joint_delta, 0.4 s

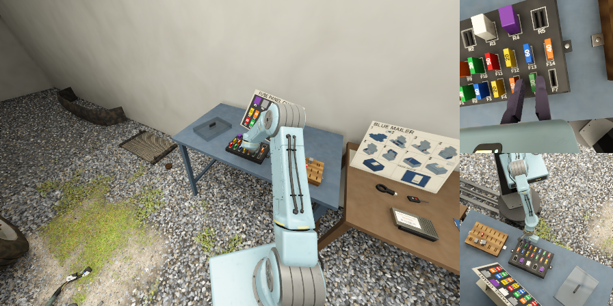R joints 13 49 11 97 -90 31 -81, 685 -132 71, 42 -38 -82, -67 -75 0, 19. Torso joints 541. Base. Head -12 43. Camera 22 168 714, 72 -15 -68, -20 -98 0

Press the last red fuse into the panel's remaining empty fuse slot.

R556452494550497456486500 B500500500 E501500
